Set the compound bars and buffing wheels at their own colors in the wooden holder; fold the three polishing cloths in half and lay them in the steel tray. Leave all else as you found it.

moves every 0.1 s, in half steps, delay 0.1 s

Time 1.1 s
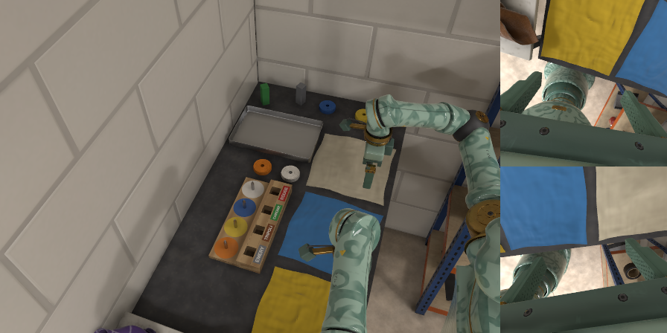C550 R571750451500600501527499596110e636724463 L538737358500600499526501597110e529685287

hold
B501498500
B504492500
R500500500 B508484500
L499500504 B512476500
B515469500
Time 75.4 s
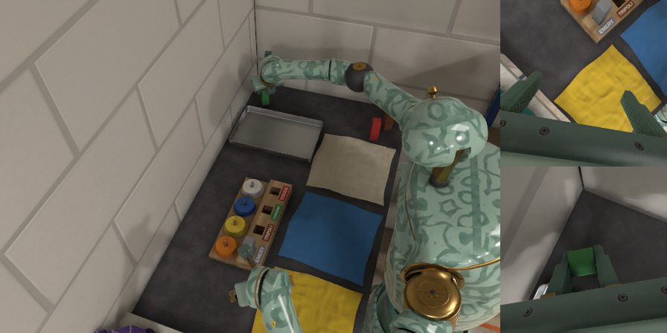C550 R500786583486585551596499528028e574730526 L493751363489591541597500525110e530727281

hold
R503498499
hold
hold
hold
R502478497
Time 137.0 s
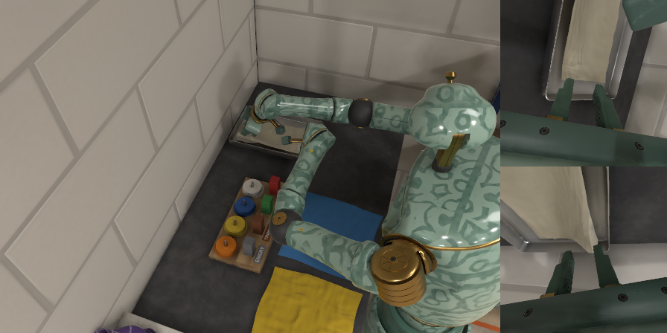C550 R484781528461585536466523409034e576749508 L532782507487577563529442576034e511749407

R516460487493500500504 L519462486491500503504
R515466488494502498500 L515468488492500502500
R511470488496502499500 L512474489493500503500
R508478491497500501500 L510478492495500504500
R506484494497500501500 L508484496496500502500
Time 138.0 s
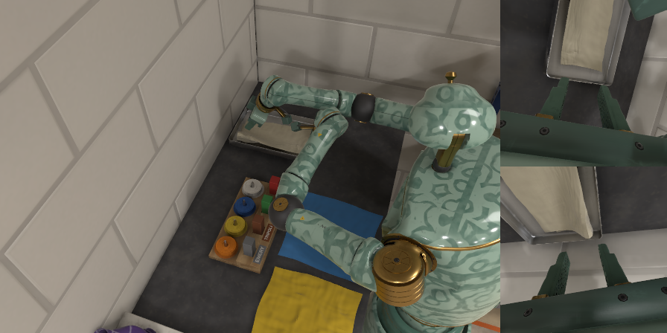C550 R488771525461587531465518408041e577747510 L537771504485581556531450581041e512741411

hold
R500502500 L503500492499504502500
R497504501500500500497 L503498485496510502500
R494506501 L503498481495514504500
R494508501 L504498476496516507500
R493510503502500501500 L506498470494518508500
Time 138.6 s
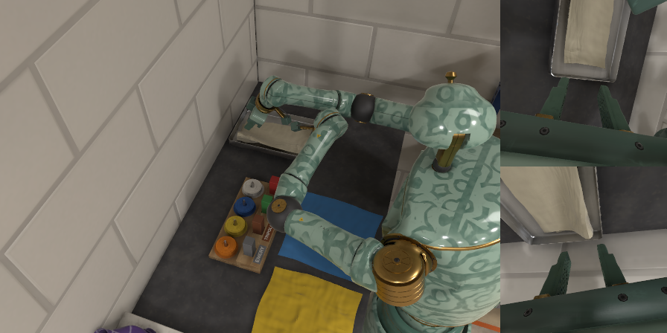C550 R487772525461587531465518408038e576747510 L537771501487582555538453579041e509741408

R492510504 L506498466493522507500
R492510504 L504498464493524507500
R491512503502500501496 L506496466493522507503
R491512503 L506496466492522509500
R492510504502500501497 L506498466492524509500
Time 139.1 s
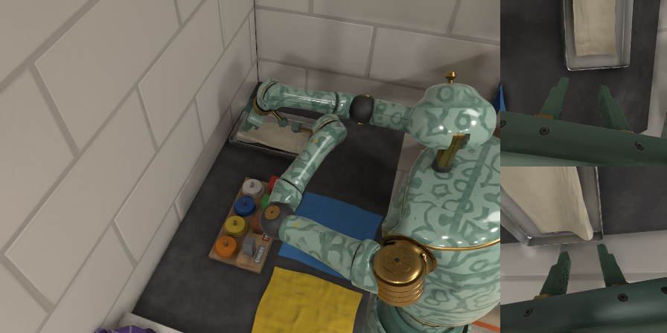C550 R484776526461586532465519408034e575747508 L538771492492585552557461572044e505740403

R492510504 L506500466492524509500
R492512504502498501500 L504498464493522507500
R491512503 L506498466493522507500
R492510504502500501497 L506498466492522509500
R492510504 L506498466492522509500
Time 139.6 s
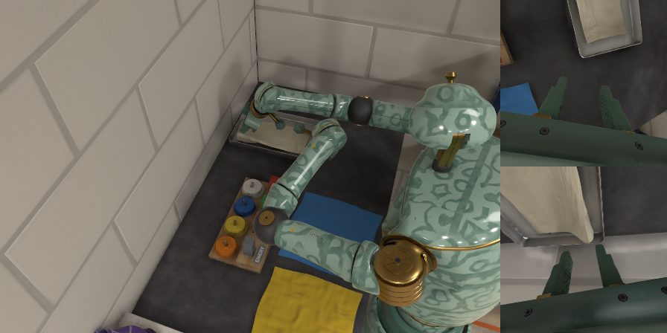C550 R482779528460586533466519408033e574747507 L540771483496588548572469562044e502739399

R493512503502500501500 L505498463493522507500
R493512503 L505498463493524507500
R493512503502500501500 L504498464492524509503
R495512504 L506498466492522509500
R496512502 L506498466491522506500
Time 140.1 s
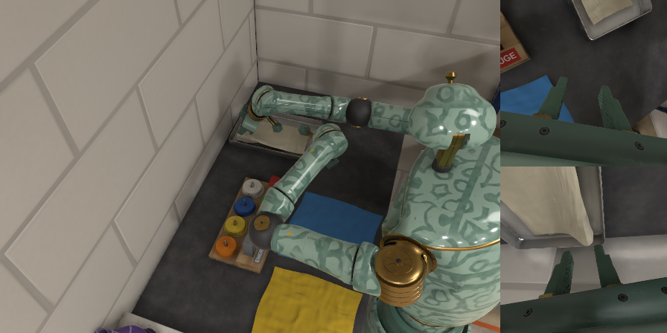C550 R480783529460585534466520408030e573747505 L541770473499591542588480544047e498736394

R497512501 L504498464491522506500
R499514502 L504498464492522509500
R501514503 L504498464492522509500
R501514503502500501500 L504498464492524509500
R499514502 L504498464493524507500
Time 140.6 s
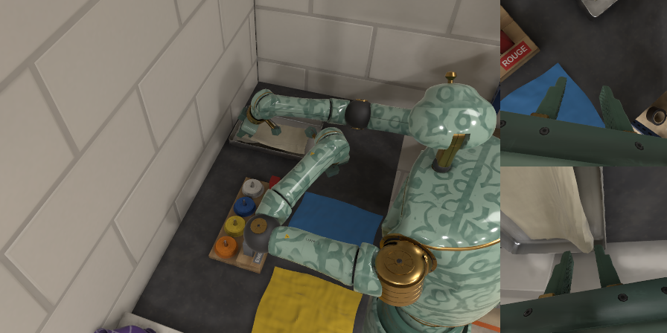C550 R479786530460585534466520408030e573748504 L542770464501594535595488528047e496733391

R499514502 L504498464493522507500e495498489
R500514500 L505498467493522507500
R502514501 L506498470493520507503
R501510503 L503496473494516506500
R500508500 L503498478496514507500
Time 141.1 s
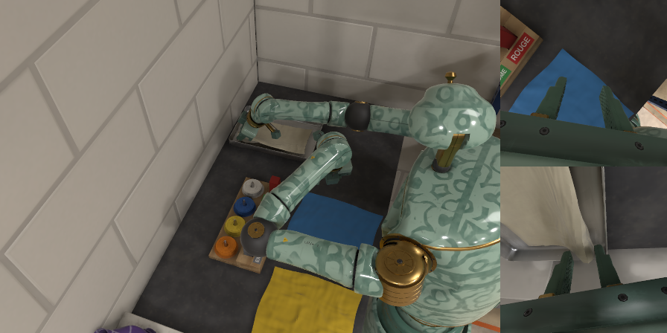C550 R479791530459585535466521409030e573750504 L543769455501596528600497506050e494731387

R500506500 L501498484497510505500
R500504500 L502500489496506502500
L503500492497504501500
hold
hold
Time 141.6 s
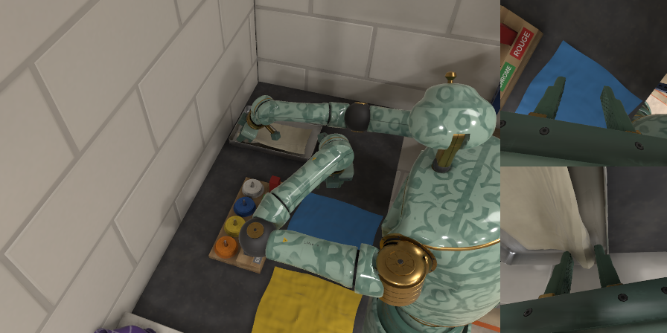C550 R478792531459585535466521408030e573750503 L543769451501597526600500499050e494730386

hold
R501498498500500500470
hold
hold
hold
R502500501
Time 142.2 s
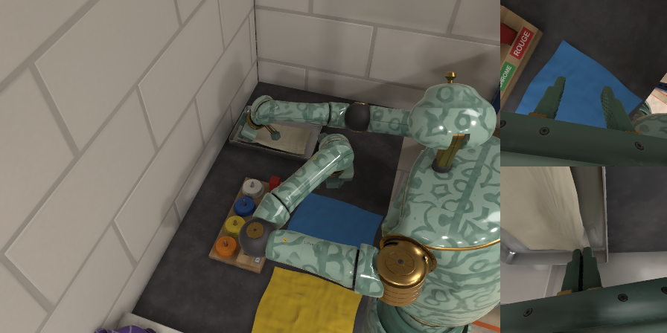C550 R478792530459585535466521408002e573750503 L543769451501597526600500499050e494730386

hold
hold
hold
R500498500503500499500
R502498501507500497500
R503496502509500497500
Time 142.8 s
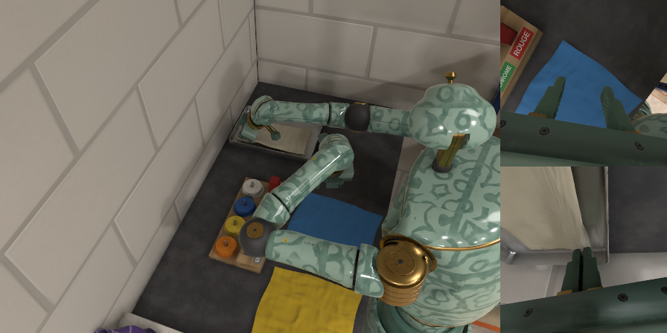C550 R479792531460584536466523409002e572750503 L543769451501597526600500499050e494730386

R503496502511500495500
R503498502512500496500
R502498504515500496500
R504498505516500494500
R504496505516500494500
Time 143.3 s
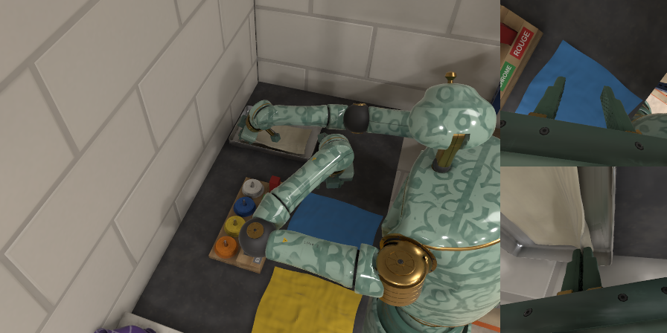C550 R479792532463581545467534412002e572750502 L543769451501597526600500499050e494730386

R504496505515500496500
R504498505513500494500
R505500503514500493500
R505500503516500494500
R504504505515500496500
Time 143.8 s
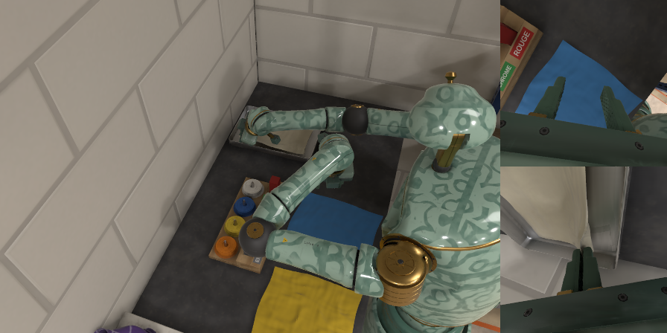C550 R480792533468576557470549418002e570750500 L543769451501597526600500499050e494730386

R502506504515500496500
R503506502516500494500
R503506502516500494500
R503506502513500494500
R503504502513500494500
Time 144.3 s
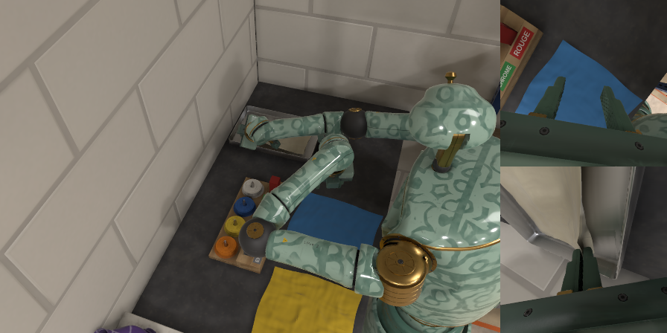C550 R481794534472569567473561426002e568751496 L543769451501597526600500499050e494730386

R503504502515500496500
R503504502515500496500
R503504502512500496500
R503502502509502497500
R502502501507500497500
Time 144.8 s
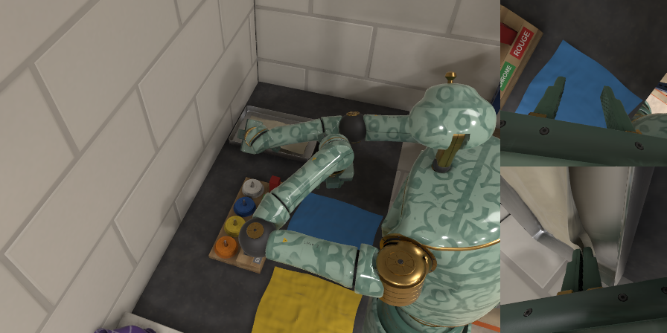C550 R481795535475562575475570434002e567751493 L543769451501597526600500499050e494730386

R500500500504500498500
R502500501
hold
hold
hold
R501500498502500501515
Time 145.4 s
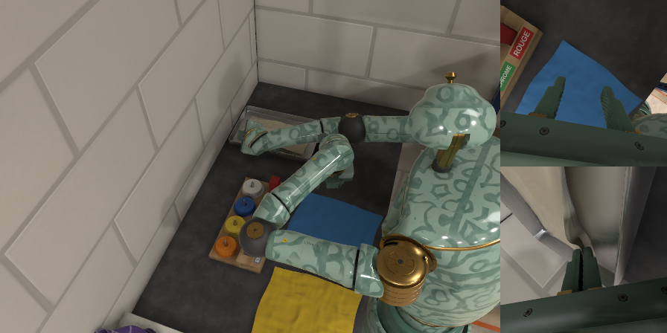C550 R481795535475561576476572435002e567751492 L543769451501597526600500499050e494730386

hold
hold
R500508500498500499500
hold
hold
R503502492
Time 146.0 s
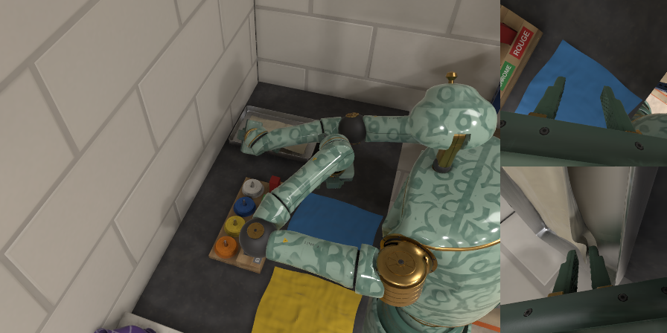C550 R481794535475559576475572436016e567751493 L544769451501597526600500499050e494730386

R506494484
R509484479
R509474475498500499503
R510470473497500501503
R511470476493500503503
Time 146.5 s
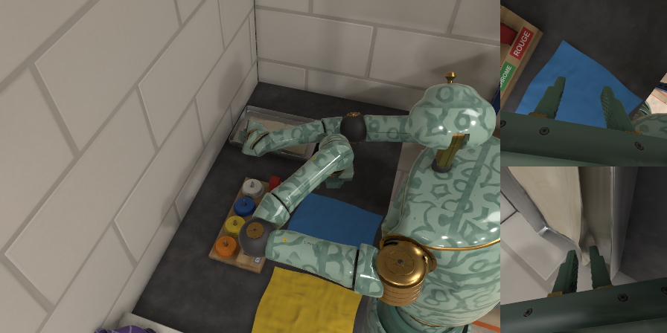C550 R483791531475560576476572435020e568753495 L543769451501597526600499499050e494730386

R509472479488500504500
R508474484485500504505
R507476486484500506500
R509476487484502506504
R509476487484502506500
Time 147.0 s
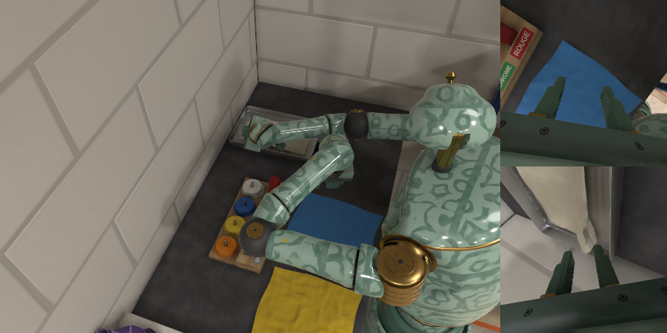C550 R485784526472567569473563427028e571754499 L543769451501597526600499499050e494730386

R507476486484500506504e509494516
R507476486484500506500
R506476487484500506504
R507478486484500506500
R508478488485500504503
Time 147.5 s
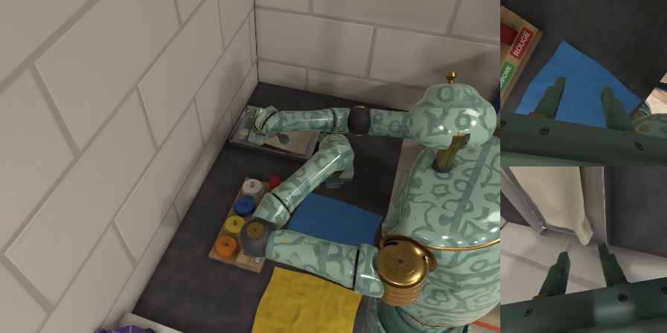C550 R487778522468575558470550419040e573753502 L543769451501597526600499499050e494730386

R507482490488500504500
R506484492491500503500
R504488493493500503500
R503490495493500503500
hold
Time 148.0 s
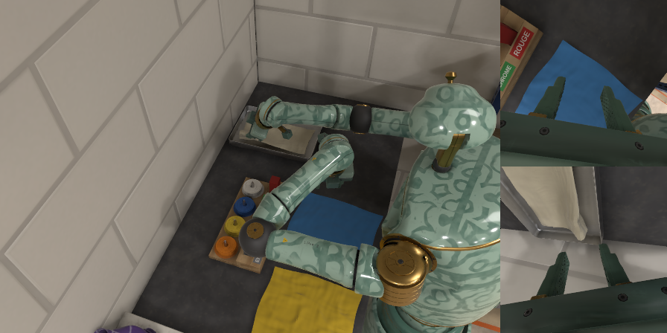C550 R488774519465580549468539414043e575753504 L543769451501597526600499499050e494730386

hold
hold
R509498494497506501500 L501500498502502501500
R518498491494512501500 L501500496502504501500
R527496489493518503500 L501502491501506498500
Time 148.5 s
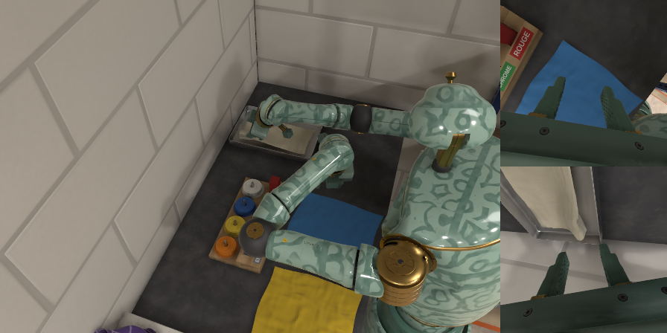C550 R489773518466581548465536414043e575754504 L543769451501596526600500498050e494730386

R533496486491522503500 L501504491501508498500
R541496482488526504500 L499504490502510501500
R547498481486530503500 L501504488502512501500
R548496479486532503500 L502504487503512499500
R548496479486532503500 L502504487503512499500
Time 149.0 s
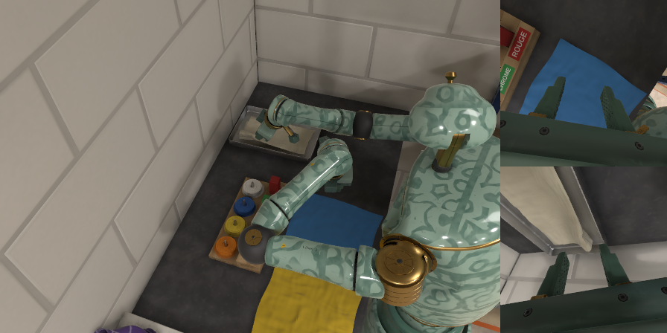C550 R498773515472584546447527420043e576759502 L543770449503596527600500490050e493733383

R546496478488532504500e509510501 L502506487501512498500
R543496478488530504500e522462558 L501506488501510498500
R547496481486530503500e528430584 L501504488503510499500
R552500479484532502500e528424577 L501504488502512501500
R552498477484534502500e526426563 L502506487502512501500
